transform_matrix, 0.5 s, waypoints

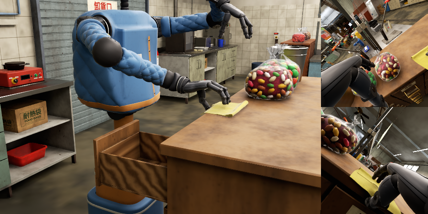R 554 -176 1037, 64 0 -77, 77 0 64, 55, tips 17 11 124, 27 83 125, 6 83 125, -16 83 121. L 515 107 1273, 0 0 -100, -100 0 0, 96, tips 17 13 122, 29 -106 123, 6 -107 125, -18 -107 121. Camera 919 -1270 1328, -47 85 -25, 88 48 -1
right matrix: -0.003 0.768 0.640 0.554 1.000 0.003 0.000 -0.176 -0.002 0.640 -0.768 1.037; gripper: 0.055; thumb: 0.017 0.011 0.124; index: 0.027 0.083 0.125; middle: 0.006 0.083 0.125; ring: -0.016 0.083 0.121
left matrix: 0.000 -1.000 -0.002 0.515 -1.000 0.000 0.001 0.107 -0.001 0.002 -1.000 1.273; gripper: 0.096; thumb: 0.017 0.013 0.122; index: 0.029 -0.106 0.123; middle: 0.006 -0.107 0.125; ring: -0.018 -0.107 0.121

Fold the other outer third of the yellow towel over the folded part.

right matrix: -0.003 0.769 0.640 0.549 1.000 0.004 0.000 -0.177 -0.003 0.640 -0.769 1.048; gripper: 0.043; thumb: 0.017 0.017 0.124; index: 0.027 0.075 0.125; middle: 0.006 0.075 0.125; ring: -0.016 0.075 0.121
left matrix: 0.000 -1.000 -0.002 0.515 -1.000 0.000 0.002 0.107 -0.002 0.002 -1.000 1.273
